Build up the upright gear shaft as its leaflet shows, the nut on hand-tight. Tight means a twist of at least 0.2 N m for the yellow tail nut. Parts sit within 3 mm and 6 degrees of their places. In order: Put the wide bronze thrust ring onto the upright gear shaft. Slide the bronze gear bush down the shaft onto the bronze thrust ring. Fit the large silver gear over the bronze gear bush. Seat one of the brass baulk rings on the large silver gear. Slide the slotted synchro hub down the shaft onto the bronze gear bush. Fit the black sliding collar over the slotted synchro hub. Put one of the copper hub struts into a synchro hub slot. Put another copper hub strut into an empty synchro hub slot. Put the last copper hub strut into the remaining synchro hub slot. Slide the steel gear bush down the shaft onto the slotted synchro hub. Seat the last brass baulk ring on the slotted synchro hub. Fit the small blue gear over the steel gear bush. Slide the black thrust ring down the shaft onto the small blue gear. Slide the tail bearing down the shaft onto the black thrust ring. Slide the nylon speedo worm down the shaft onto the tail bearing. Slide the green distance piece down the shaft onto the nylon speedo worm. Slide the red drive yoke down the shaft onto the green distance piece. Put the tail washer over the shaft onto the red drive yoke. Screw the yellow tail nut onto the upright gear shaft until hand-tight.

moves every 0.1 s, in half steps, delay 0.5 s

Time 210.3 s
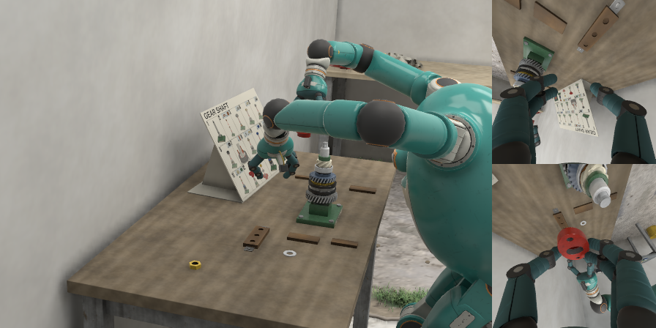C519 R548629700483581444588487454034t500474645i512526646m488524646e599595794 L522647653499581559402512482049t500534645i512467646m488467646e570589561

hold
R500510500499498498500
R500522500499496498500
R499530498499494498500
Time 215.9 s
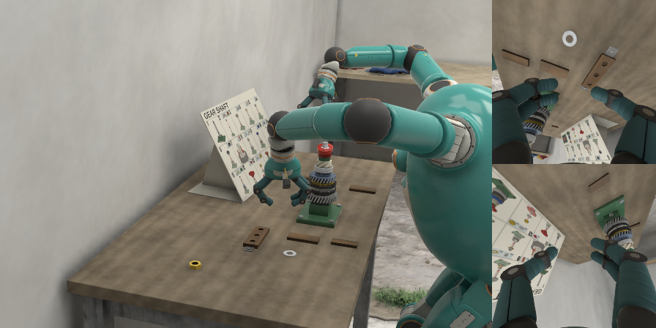C519 R556645763467581451571488431050t500466645i512533646m488534647e646598814 L529666644505596528400506498043t500532633i512472630m488471630e564589566

L509528489489508503500t500499499i500499500m500499500
L510526491490506503500t500500499i500501500m500501500
L510526491490506503500t500498499i500502500m500502500
L508526491490504503500i500500501m500499501
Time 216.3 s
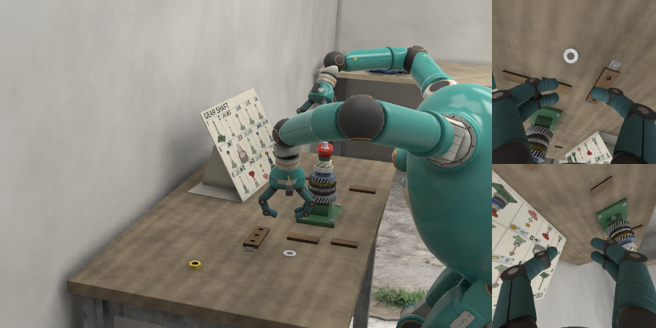C519 R556647763467581452571488430050t500466645i512533646m488534647e646598814 L532674641504599514400503504043t500532630i512471630m488471630e561588569

L505524494492504502500
L501522498496502501500
L502520499i500499500m500499500
L502518499498500501500
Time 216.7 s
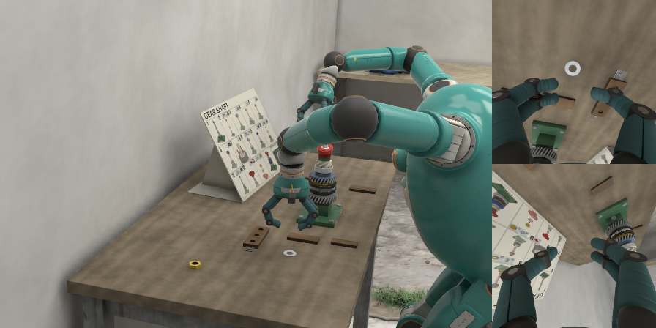C519 R556647763467581452571488430050t500466645i512533646m488534647e646598814 L534680638501600505400501510043t500531630i512472630m488472630e559590571

L502518499
hold
hold
hold
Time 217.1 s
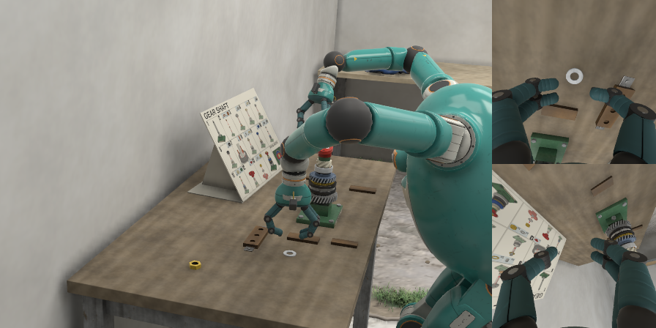C519 R556647763467581452571488430050t500466645i512533646m488534647e646598814 L535685637500600501401500512042t500530630i512472631m488471631e556591574

L498514499m500501500
L498528499t500499500
L498534501t500497499i500502499m500502499
L500534500t500498500i500502500m500502500
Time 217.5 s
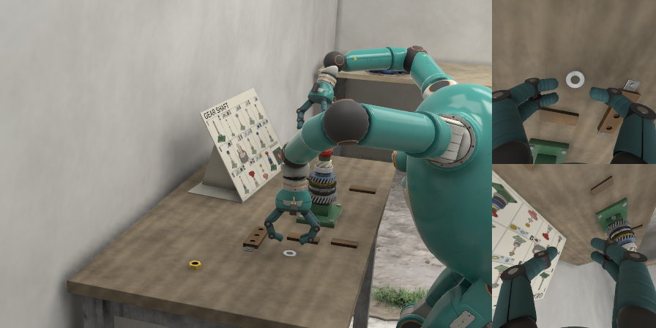C519 R556647763467581452571488430050t500466645i512533646m488534647e646598814 L535688637500600500401500512042t500530630i512471631m488471631e555592575

L500530500t500498499m500502499
L500522500t500497499i500502499m500503499e492506509
L500512500t500499500i500501500m500501500e495498510
Lt500498500i500502500m500502500e499498502
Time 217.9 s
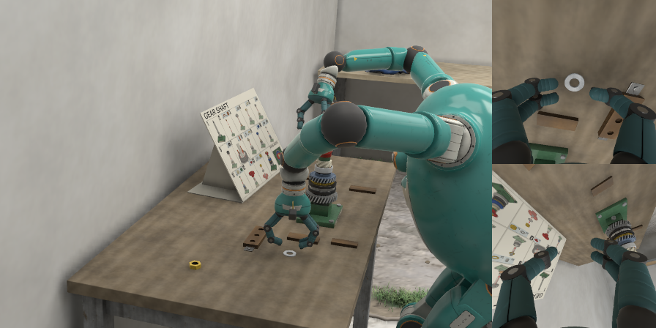C519 R556647763467581452571488430050t500466645i512533646m488534647e646598814 L535692637500600500401500512041t500530630i512471631m488471631e554594575

Li500502500
Lt500498500m500502500
Li500502500
R500500500 Lt500498500i500502500m500502500
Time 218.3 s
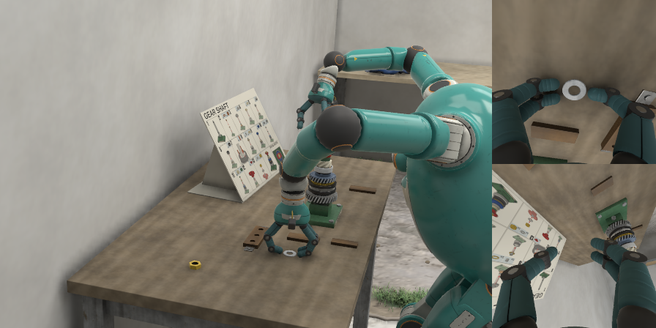C519 R556647763467581452571488430050t500466645i512533646m488534647e646598814 L535697637500600500401500512036t500527628i512474630m488474630e552596577

hold
Li500502500m500502500
Lt500498500
hold
Li500502500m500502500
L500496500
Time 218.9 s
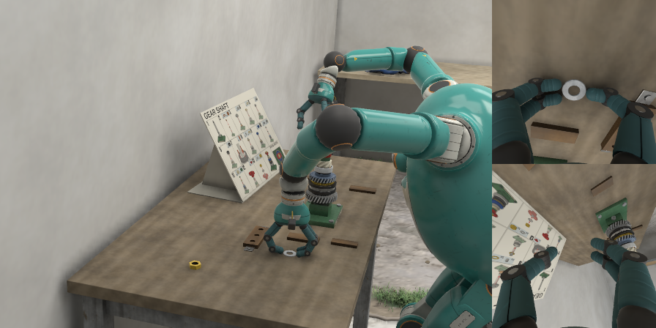C519 R556647763467581452571488430050t500466645i512533646m488534647e646599814 L535698637500600500401500512031t500524628i512476629m488476629e551596578

L500488500t500499500
L500478500t500498500i500501500m500501500
L501468504i500501500m500501500
L508448520t500496501i500503501m500503501
L515430537i500503501
L522424552t500501501i500499501m500499501
L525428563t500499500i500501500m500501500e488466535
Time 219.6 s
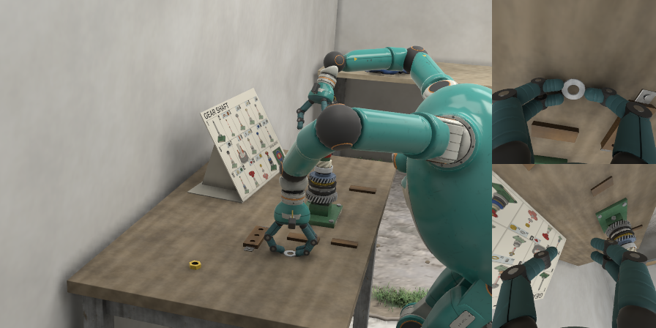C519 R556647763467581452571488430050t500466645i512533646m488534647e646599814 L535697637500600500401500512027t500523628i512479629m488479629e552595577

L518452547t500499500i500502500m500502500e489472533
L508484519t500499500i500502500m500501500
L501500502t500498499i500503499m500502499
Lt500499500i500500501m500500501
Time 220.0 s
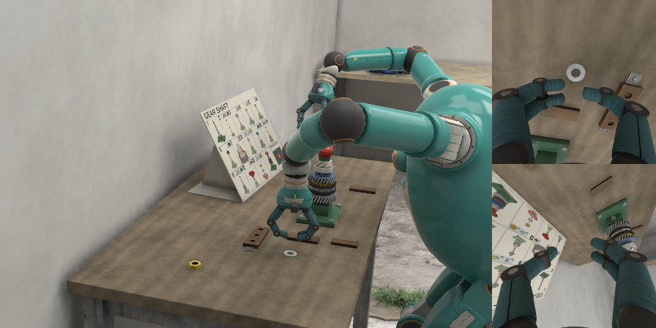C519 R556647763467581452571488430050t500466645i512533646m488534647e646599814 L537686641500600500401500512021t500519629i512481630m488481630e553591577

L497504490t500501500i500499500m500499500
L491512476t500506501i500494501m500495501
L482526455t500510501i500490500m500491500
L478540440t500511501i500490500m500490500
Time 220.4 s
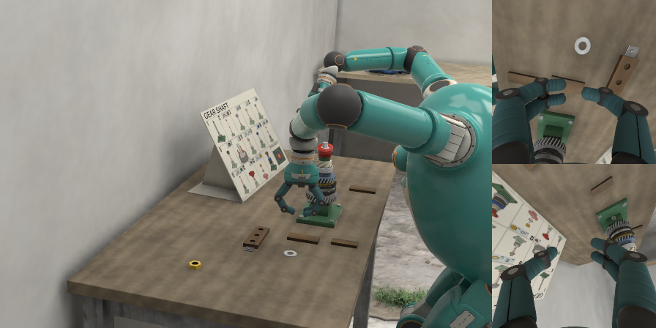C519 R556647763467581452571488430050t500466645i512533646m488534647e646598814 L541675650500600500401500512020t500519629i512482630m488482630e552586583

L479548446
L488548468t500504500
L496536487
hold
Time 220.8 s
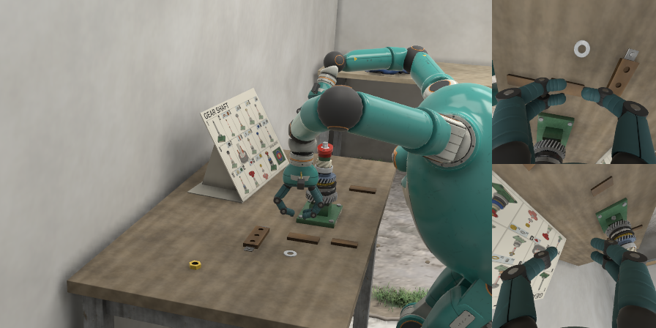C519 R556647763467581452571488430050t500466645i512533646m488534647e646598814 L540676648500600500401500512021t500520629i512481630m488481630e553587580

L500502500
hold
hold
L498514501t500499500
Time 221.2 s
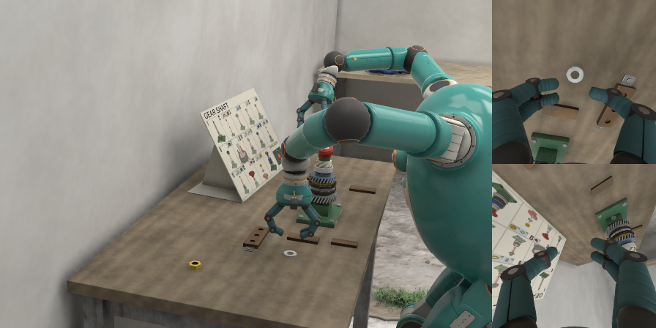C519 R556647763467581452571488430050t500466645i512533646m488534647e646598814 L536686637500600500401500512041t500530630i512472631m488472630e555592574

L498528501t500498500i500501500m500502500e490504509
L500536500
L500534500i500500501m500500501
L501530498t500497499i500502500m500501500
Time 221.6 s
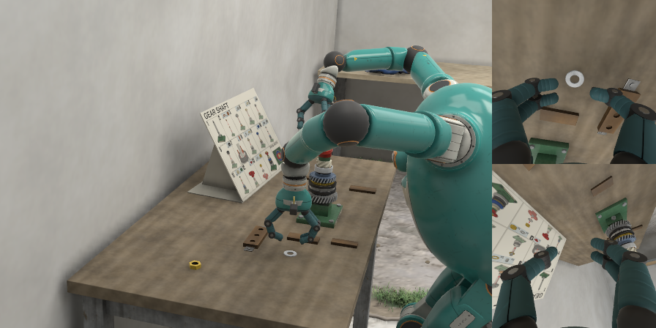C519 R556647763467581452571488430050t500466645i512533646m488534647e646598814 L536688637500600500401500512042t500530630i512471631m488471630e555593574

L500522500t500500499i500501500
L500512500t500498499i500502499m500502499
Lt500498499i500503499m500503499
hold
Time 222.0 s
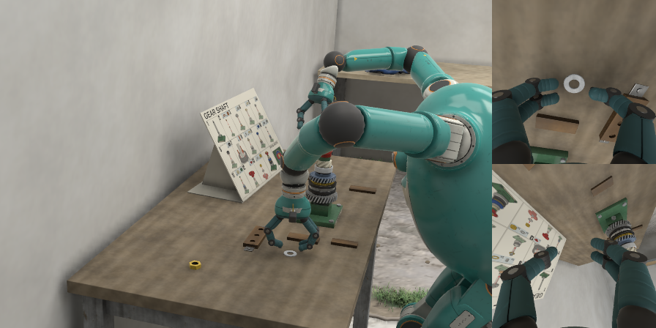C519 R556647763467581452571488430050t500466645i512533646m488534647e646598814 L535694637500600500401500512039t500529630i512472631m488472630e553594576

Lm500502500
Lt500498500
Lm500502501
Li500501501
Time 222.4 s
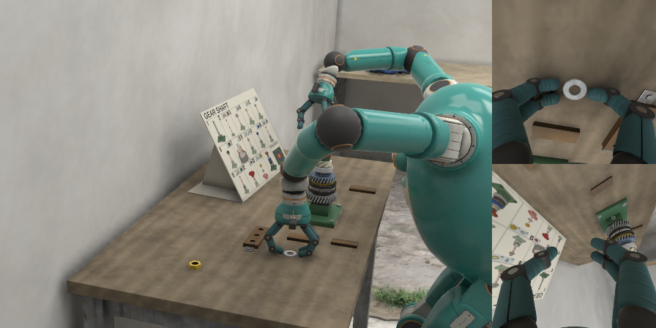C519 R556647763467581452571488430050t500466645i512533646m488534647e646598814 L536697637500600500401500512037t500527629i512473630m488473630e552596577

hold
Lt500499500i500502500m500502500
L498500499t500498500
L498492499
L500482500i500502500m500502500
L501474502t500499500
L503460511t500499501i500502501m500502501
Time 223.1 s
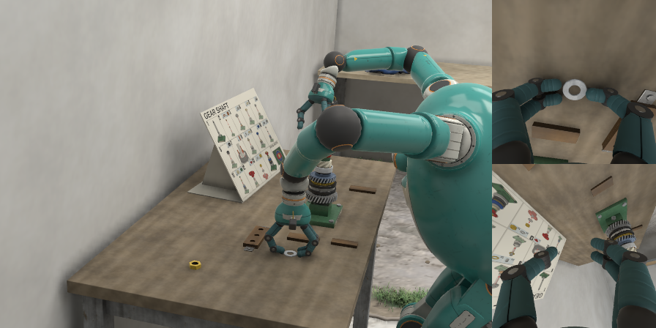C519 R556647763467581452571488430050t500466645i512533646m488534647e646598814 L536698637500600500401500512031t500525628i512476629m488476629e552596577

L513438529t500497501i500504501m500503501
L520426546t500496501m500504501e499466517
L524426558t500499501i500501501m500501501e491460534
L520444552t500499500i500501500m500501500e489470533
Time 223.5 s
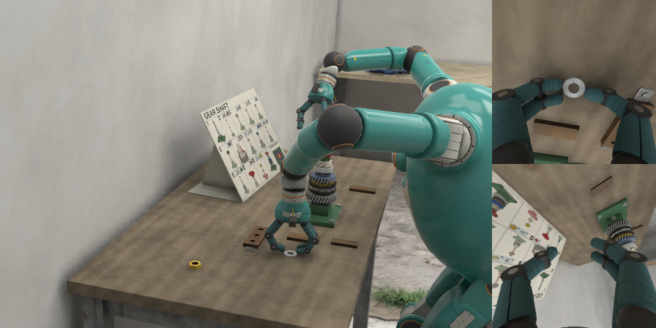C519 R556647763467581452571488430050t500466645i512533646m488534647e646598814 L535695637500600500401500512028t500523628i512478629m488478629e552595577

L511474528t500498500i500502500m500501500
Lt500499499m500502499
Lt500500501i500501500m500501500
L498502494t500500501
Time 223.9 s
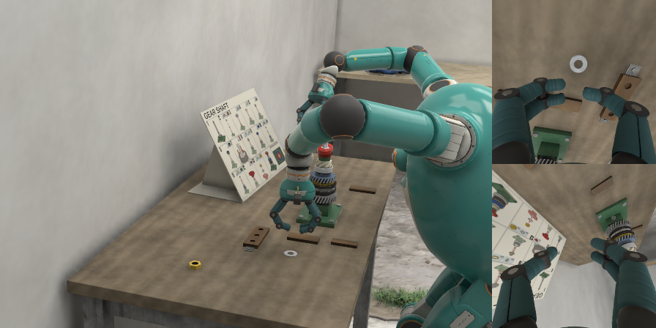C519 R556647763467581452571488430050t500466645i512533646m488534647e646598814 L539681644500600500401500512021t500520629i512481630m488481630e553590578

L492508481t500503501i500496501m500496501
L485520463t500508500i500491500m500491500
L479534446t500511500i500489500m500489500
L479544444
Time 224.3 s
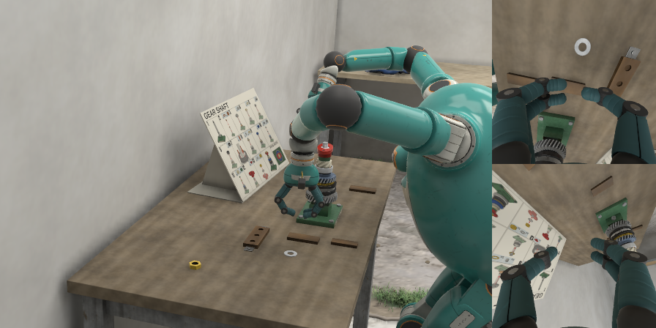C519 R556647763467581452571488430050t500466645i512533646m488534647e646598814 L541676650500600500401500512019t500519629i512483630m488482630e552586582

L485546463
L493538483
L499520496
L500506500
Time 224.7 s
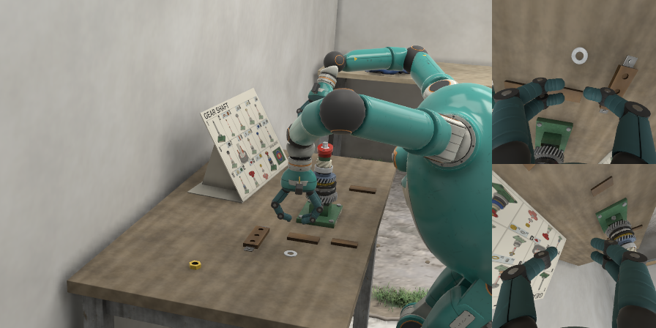C519 R556647763467581452571488430050t500466645i512533646m488534647e646598814 L538679644500600500401500512028t500523630i512478631m488478631e553588579

hold
hold
L500512500
L500526500t500498499
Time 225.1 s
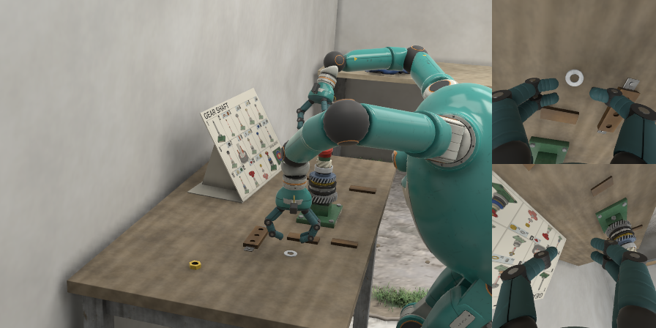C519 R556647763467581452571488430050t500466645i512533646m488534647e646598814 L536688637500600500401500512042t500530630i512471631m488471631e555592574

L499536498i500501500m500501500e488508514
L499536498t500498500i500501500m500501500
L500530500t500497499i500502499m500502499
L502522499t500499500i500502500m500502500
L500512500t500499500
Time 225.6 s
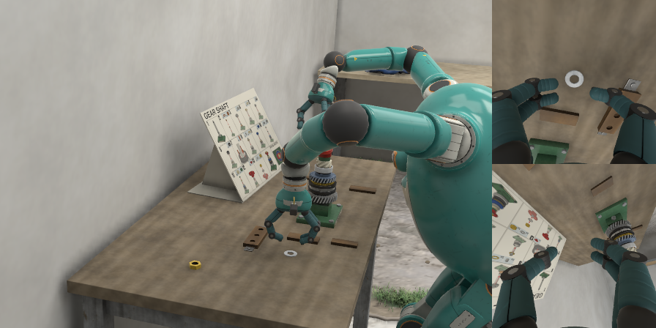C519 R556647763467581452571488430050t500466645i512533646m488534647e646598814 L536689637500600500401500512042t500530630i512471631m488471631e554593575

Lt500498500i500502500m500502500
Li500502500
Li500502500m500502500
L499504498t500498500i500502500m500502500
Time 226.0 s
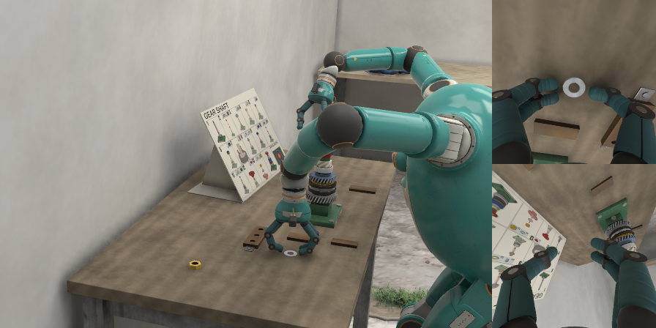C519 R556647763467581452571488430050t500466645i512533646m488534647e646598814 L536696637500600500401500512039t500528629i512472631m488472630e552595577

hold
Li500502500m500502500
Lt500498500
hold
Li500502500m500502500
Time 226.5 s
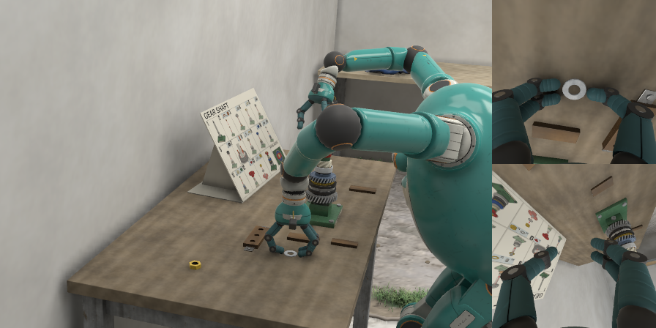C519 R556647763467581452571488430050t500466645i512533646m488534647e646598814 L536698637500600500401500512034t500526628i512475630m488475630e551596578

L500500500
L500492500t500499500
L500482500t500498500i500501500m500501500
L500474500i500501500m500501500
L505460511i500502500m500502500
L513438529t500497501i500504501m500503501
L516426547t500497501m500503501
